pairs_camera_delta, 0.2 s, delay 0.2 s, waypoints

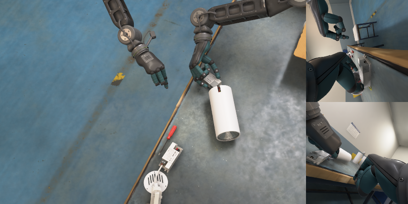R 44 -59 1545, 40 83 39, 36 25 -90, 0, tips 21 44 80, 18 47 124, 6 43 75, -10 40 66. L 209 -79 1542, 59 81 1, 78 -57 24, 27, tips 15 -18 124, 15 -77 125, 7 -43 74, -10 -40 66. Base. Camera 1352, -8 -49 -87

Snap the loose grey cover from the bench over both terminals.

R: position x=+21 y=-13 z=-29 rotation rx=+3.5 ry=+2.4 rz=+4.1 thumb thumb_x=+0 thumb_y=+0 thumb_z=+0 index index_x=+0 index_y=+1 index_z=+0 middle middle_x=+0 middle_y=+0 middle_z=+0 ring ring_x=+0 ring_y=+0 ring_z=+0 | L: position x=-6 y=-9 z=+5 rotation rx=+0.3 ry=-0.1 rz=+0.0 grip=+9 thumb thumb_x=+0 thumb_y=+6 thumb_z=+0 index index_x=+0 index_y=-6 index_z=+0 middle middle_x=+0 middle_y=+0 middle_z=+0 ring ring_x=+0 ring_y=+0 ring_z=-1 | base forward=+0 left=+0 turn_left=+0.0
